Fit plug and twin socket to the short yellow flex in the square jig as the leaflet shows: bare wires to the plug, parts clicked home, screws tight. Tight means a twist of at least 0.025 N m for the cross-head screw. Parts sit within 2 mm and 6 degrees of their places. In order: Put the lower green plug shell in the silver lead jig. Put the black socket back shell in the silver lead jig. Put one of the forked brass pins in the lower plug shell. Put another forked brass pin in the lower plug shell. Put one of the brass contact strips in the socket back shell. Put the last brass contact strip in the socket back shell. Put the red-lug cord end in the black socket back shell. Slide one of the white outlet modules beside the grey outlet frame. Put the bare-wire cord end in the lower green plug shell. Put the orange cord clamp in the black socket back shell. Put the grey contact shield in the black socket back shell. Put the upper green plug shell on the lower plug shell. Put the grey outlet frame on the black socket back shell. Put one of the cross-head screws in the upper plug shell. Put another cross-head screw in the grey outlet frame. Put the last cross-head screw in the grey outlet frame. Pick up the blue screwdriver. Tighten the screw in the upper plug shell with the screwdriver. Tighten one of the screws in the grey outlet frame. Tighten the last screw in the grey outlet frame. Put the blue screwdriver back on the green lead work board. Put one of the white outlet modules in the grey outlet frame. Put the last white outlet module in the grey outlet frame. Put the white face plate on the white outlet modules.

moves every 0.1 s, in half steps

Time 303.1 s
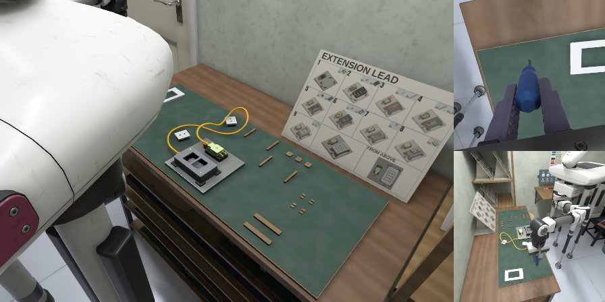C541 R414615492493600506565500576022e387569405

R521578487522500525500
R523582480523500528500
R525580478525500528500
R530566476527502533500
R534550471533502537500
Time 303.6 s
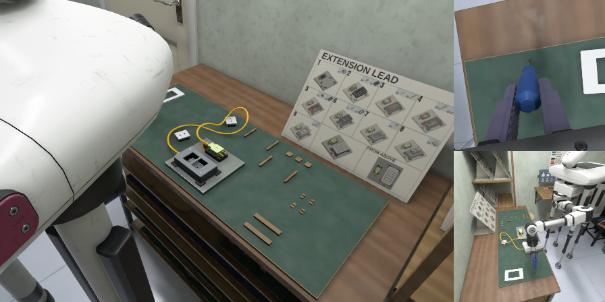C541 R421634486466590528565500576022e382571401

R530530476528500532500e512496510
R520518483519500520500e507516512
R511508493506500508500e500520508
hold
R501502498499500498500
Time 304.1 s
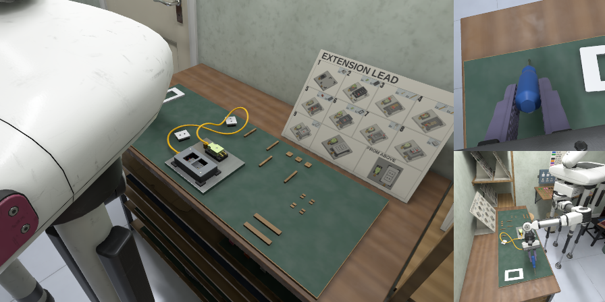C541 R424637483455581539565500576022e384572403

hold
hold
R509514492496500499508
R519530485
R530554476495500496500
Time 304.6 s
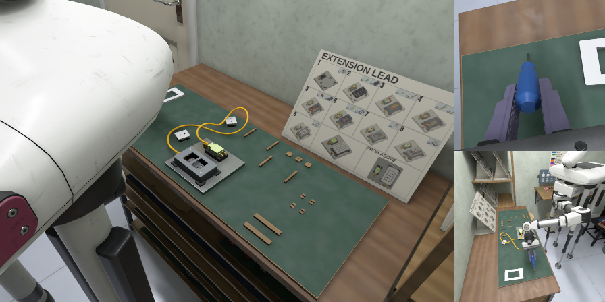C541 R427640481454580539565500576023e384573404

R533570473
R528570475
R520556481501500498508
R512542489500500500508e505518510
R508532494e506510508
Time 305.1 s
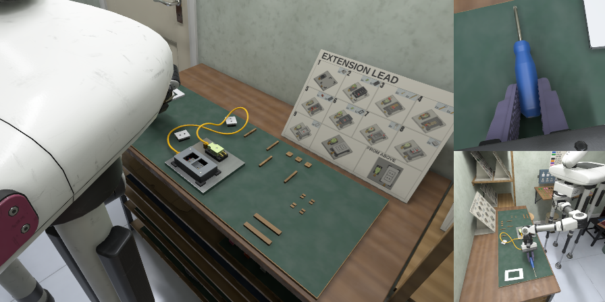C541 R432655476456582537565500576020e385581407

hold
R502506499
hold
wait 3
R500502500501500498513
hold
